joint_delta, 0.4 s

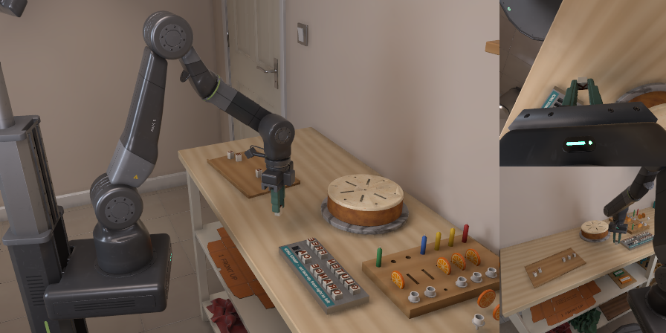R joints -19 31 98 0 51 51, 484 79 92, 0 0 -100, 53 85 0, 19. Torso joints 466. Base. Camera 340 -1179 802, 5 91 -42, 100 -7 -4

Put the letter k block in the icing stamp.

R641538462499501733493
